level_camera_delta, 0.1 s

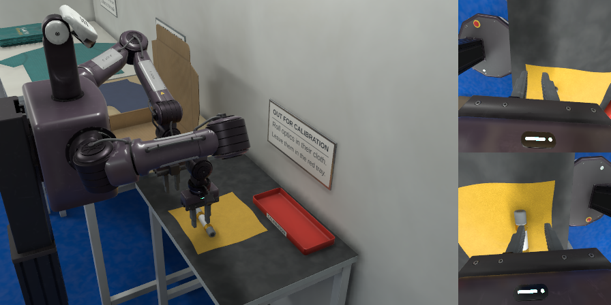R -90 988 1239, 0 100 0, -89 0 -46, 35. L -194 961 1388, 0 100 0, 89 0 46, 25. Base. Camera 1049, 0 51 86, 100 0 0

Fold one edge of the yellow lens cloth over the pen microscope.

R495505459500500500500 L504522478500500500500 B500500500
